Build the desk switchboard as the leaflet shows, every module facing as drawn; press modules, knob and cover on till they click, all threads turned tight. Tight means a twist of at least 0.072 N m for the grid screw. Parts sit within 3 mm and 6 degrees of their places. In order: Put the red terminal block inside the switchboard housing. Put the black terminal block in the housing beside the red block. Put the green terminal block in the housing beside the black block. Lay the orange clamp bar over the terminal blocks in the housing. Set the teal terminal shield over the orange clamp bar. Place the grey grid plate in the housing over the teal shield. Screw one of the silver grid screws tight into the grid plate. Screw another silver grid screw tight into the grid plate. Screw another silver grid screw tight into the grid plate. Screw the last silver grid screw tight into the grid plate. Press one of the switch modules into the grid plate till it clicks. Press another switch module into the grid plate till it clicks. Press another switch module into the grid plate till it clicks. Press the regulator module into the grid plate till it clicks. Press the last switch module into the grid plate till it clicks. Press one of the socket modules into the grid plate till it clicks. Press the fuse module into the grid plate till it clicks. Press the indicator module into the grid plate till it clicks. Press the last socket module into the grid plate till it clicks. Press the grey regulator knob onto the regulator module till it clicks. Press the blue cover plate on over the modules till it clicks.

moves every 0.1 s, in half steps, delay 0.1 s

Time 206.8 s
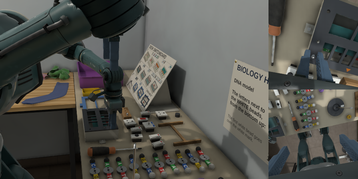C520 R488548420500600500523500403110e493504346 L484630480499600500458500591015e434562534

L500500500500390500500
L500500500500392500500
L500500500502392499500
L500500500502390501500
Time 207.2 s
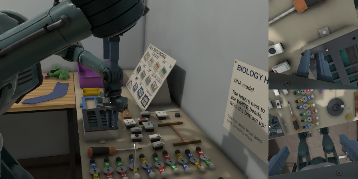C520 R488548420500600500523500403110e493504346 L484630480499600499405499530015e433565534

L502500499500390500500
L502502499500390500500
L500500500500390500500
L500500500500392500500
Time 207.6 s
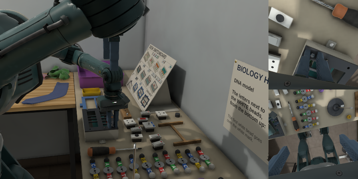C520 R488548420500600500523500403110e493504346 L484630480499600500414499449015e432569533

L500500500500392500500
L500500500500390500500
L500500500501390502500e499510496
L500500500501390502500
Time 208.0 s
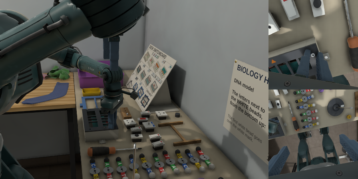C520 R488548420500600500523500403110e493504346 L484630481499600500480499402015e430572532

L502500499502390499500
L500500500502392499500
L500500500500392500500
L500500500500390500500
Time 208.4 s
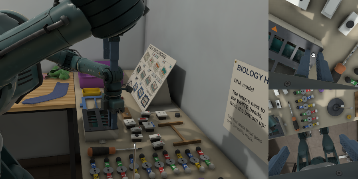C520 R488548420500600500523500403110e493504346 L484630481499600500559501420015e430575531

L500500500500390500500
L500500500501390502500
L500500500501416502500
L500500500500460500500
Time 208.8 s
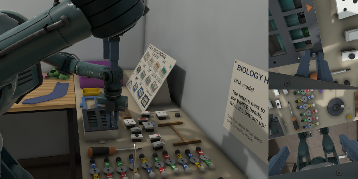C520 R488548420500600500523500403110e493504346 L484630481499600500600501491015e428580529

hold
hold
L500500500500502500485
hold
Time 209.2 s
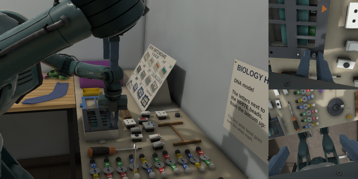C520 R488548420500600500523500403110e493504346 L484630481499600500600501508015e428581528

hold
hold
L498500501500508500500
L498500501500546500500
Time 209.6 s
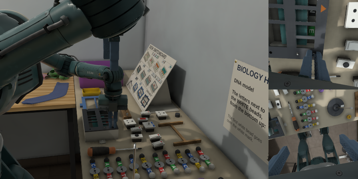C520 R488548420500600500523500403110e493504346 L484630481499600500600501508008e428581528

L498500501500588500500
L498500501500606500500
L498500501502610499500
L498500501502610499500
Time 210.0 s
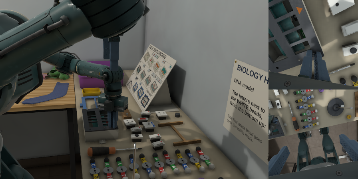C520 R488548420500600500523500403110e493504346 L484630481499600500589501454007e429578530

L498500499500610500500
L498502499501610502500
L498502499500608500500
L498502499500608500500
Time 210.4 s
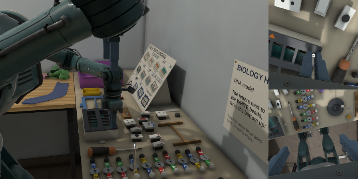C520 R488548420500600500523500403110e493504346 L484630481500600501525501403007e430574532

L498502499500610500500
L498502499501610502500
L498502499501610502500
L498502499498610501500
